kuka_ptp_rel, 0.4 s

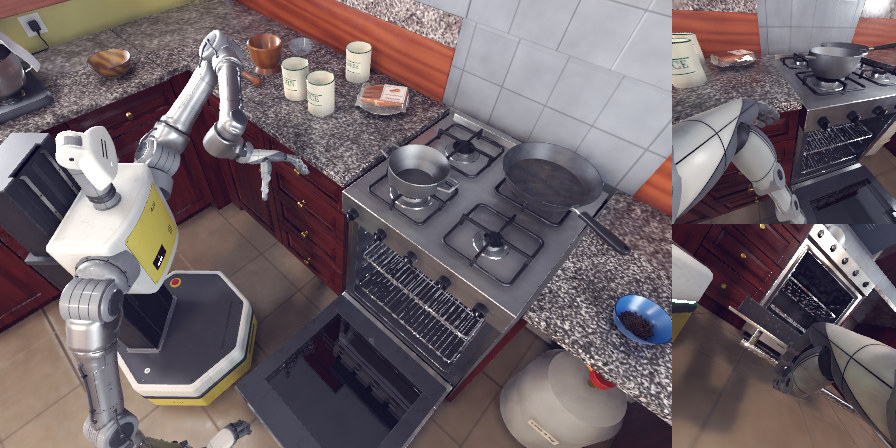R joints -6 37 -58 42 19 61 11, 308 -380 194, 44 37 -82, 63 53 58, 5, tips 17 40 134, 25 61 135, 7 62 135, -11 62 132. L joints 122 75 -89 136 -105 82 -35, 496 155 925, 41 -40 -82, -71 -71 0, 104, tips 7 27 125, 24 -128 124, 6 -129 125, -11 -130 121. Torso joints 442. Camera 650 -646 1732, 0 63 -78, 100 1 0

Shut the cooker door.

R: PTP_REL {A1 -0.12, A2 0.30, A3 -0.01, A4 0.71, A5 0.15, A6 -0.38, A7 -0.14}
R: GRIP(5.3)
L: PTP_REL {A1 0.35, A2 0.07, A3 -0.37, A4 -0.13, A5 0.10, A6 -0.22, A7 -0.15}
SET_torso({t1 -37.0})
